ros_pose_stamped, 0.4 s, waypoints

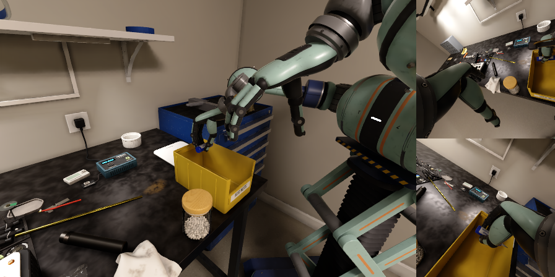R 604 -58 1010, 11 15 -98, 82 -58 0, 15, tips 15 32 124, 21 62 125, 4 61 125, -12 60 122. L 503 189 1169, 0 0 -100, -100 0 0, 96, tips 15 12 123, 21 -106 124, 4 -106 125, -13 -107 122. Camera 618 484 1286, -5 -91 -42, -100 5 3
right_pose: {position: {x: 0.6041, y: -0.0583, z: 1.0096}, orientation: {x: -0.884, y: -0.458, z: -0.081, w: 0.042}}
right_gripper: {position: 0.0151}
right_thumb: {thumb_x: 0.0149, thumb_y: 0.0315, thumb_z: 0.1239}
right_index: {index_x: 0.0206, index_y: 0.0619, index_z: 0.1253}
right_middle: {middle_x: 0.0037, middle_y: 0.0612, middle_z: 0.1249}
right_ring: {ring_x: -0.0122, ring_y: 0.0600, ring_z: 0.1216}
left_pose: {position: {x: 0.5030, y: 0.1895, z: 1.1688}, orientation: {x: -0.708, y: 0.706, z: 0.001, w: 0.000}}
left_gripper: {position: 0.0960}
left_thumb: {thumb_x: 0.0150, thumb_y: 0.0120, thumb_z: 0.1231}
left_index: {index_x: 0.0211, index_y: -0.1056, index_z: 0.1242}
left_middle: {middle_x: 0.0040, middle_y: -0.1062, middle_z: 0.1253}
left_ring: {ring_x: -0.0126, ring_y: -0.1069, ring_z: 0.1215}

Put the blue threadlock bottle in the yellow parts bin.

right_pose: {position: {x: 0.6064, y: -0.0568, z: 0.9231}, orientation: {x: -0.884, y: -0.458, z: -0.081, w: 0.042}}
right_gripper: {position: 0.0003}
right_thumb: {thumb_x: 0.0161, thumb_y: 0.0422, thumb_z: 0.1207}
right_index: {index_x: 0.0202, index_y: 0.0532, index_z: 0.1225}
right_middle: {middle_x: 0.0038, middle_y: 0.0592, middle_z: 0.1243}
right_ring: {ring_x: -0.0119, ring_y: 0.0596, ring_z: 0.1211}
left_pose: {position: {x: 0.5031, y: 0.1895, z: 1.1688}, orientation: {x: -0.708, y: 0.706, z: 0.001, w: 0.000}}
